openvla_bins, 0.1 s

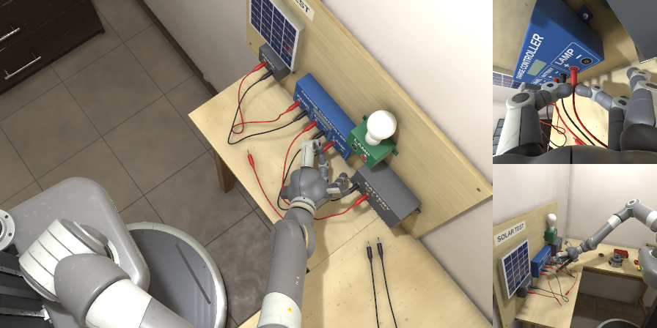R 185 -31 1335, 31 -71 63, 37 70 61, 3, tips 0 -16 159, 30 100 174, 0 10 161, -30 102 173. Base. Camera 1388, 0 -30 -95

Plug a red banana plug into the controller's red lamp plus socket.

130 126 128 128 128 128 0 128 128 128 128 127 129 128 128 128 128 127 129 128 128 128
